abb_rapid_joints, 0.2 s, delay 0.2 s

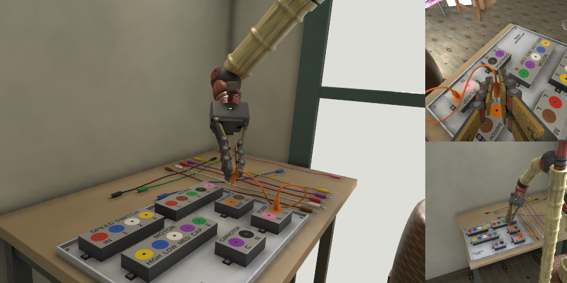R joints -8 28 25 85 37 82 32, 489 233 118, -57 52 -64, 68 73 -1, 10. Torso joints 139. Camera 107 737 316, 65 -73 -22, -74 -67 6
MoveAbsJ [-8.0,27.6,24.6,84.8,37.0,82.3,32.5], vmax, fine, tool0;
g_MoveTo 9.6;
Set_torso [139.5];

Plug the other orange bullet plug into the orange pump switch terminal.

MoveAbsJ [-7.4,30.1,25.8,84.2,38.5,81.2,30.5], vmax, fine, tool0;
g_MoveTo 0.0;
